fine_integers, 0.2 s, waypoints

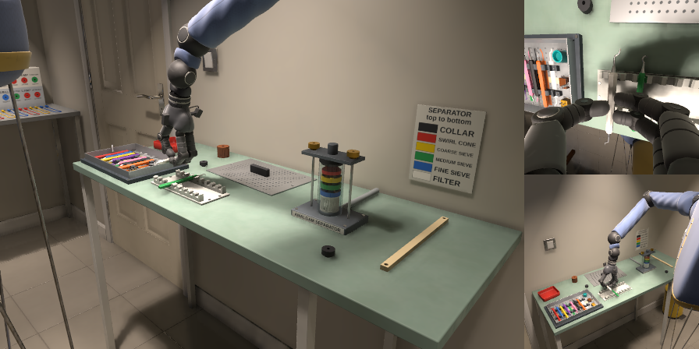R 625 -241 926, 15 21 -97, -58 -77 -26, 4, tips 0 -15 158, 15 12 160, -15 12 160. Base. Camera -481 -652 1267, 94 12 -32, 13 -99 0
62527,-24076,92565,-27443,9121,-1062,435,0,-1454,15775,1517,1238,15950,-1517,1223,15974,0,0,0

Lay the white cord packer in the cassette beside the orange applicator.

66345,-19182,92567,-27952,9297,-786,0,0,-1099,15567,1517,1033,15816,-1517,951,15795,-4,-2,-4
